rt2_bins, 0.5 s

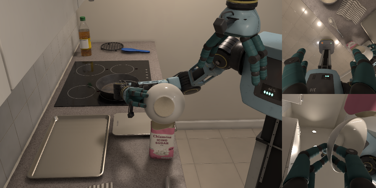R 337 -380 239, 28 92 28, -89 35 -27, 0, tips 18 -9 128, 19 5 129, -19 9 130, -19 -6 130. L 407 -64 481, 0 0 -100, 0 -100 0, 112, tips 19 66 131, 19 -66 131, -19 -66 131, -19 66 131. Camera 957 181 733, -63 -60 -49, -69 73 -1

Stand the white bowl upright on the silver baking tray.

0 149 101 137 88 177 109 255 128 128 128 128 128 128 128 128 128 128 128 128 128 128 128 128 128 128 0 128 128 128 128 128 128 128 128 128 128 128 128
